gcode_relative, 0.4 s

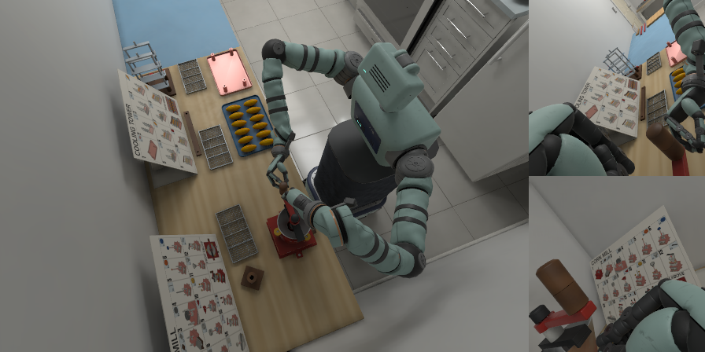R 516 117 202, -15 98 -8, 99 15 0, 0, tips 11 33 104, 18 40 105, 3 40 105. L 536 213 335, 5 -20 -98, -47 86 -20, 0, tips 18 -37 67, 15 -40 104, 5 -37 62. Base. Camera 666 398 1047, -11 -37 -92, -94 34 -3

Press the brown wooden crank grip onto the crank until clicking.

T2 G91 G1 X-0.8 Y26.9 Z-22.8 A0.1 B0.0 C5.4 S0.0
